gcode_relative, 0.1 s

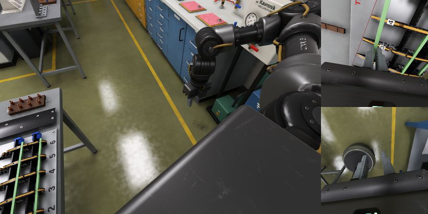R 366 -451 972, 0 0 -100, -19 -98 0, 32. L 533 413 935, 4 11 -99, -29 -95 -12, 7. Base. Camera 109 -47 1522, 48 -39 -79, -63 -78 0

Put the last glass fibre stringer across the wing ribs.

T2 G91 G1 X3.8 Y-13.6 Z-6.4 A0.3 B-0.1 C0.0 S0.0
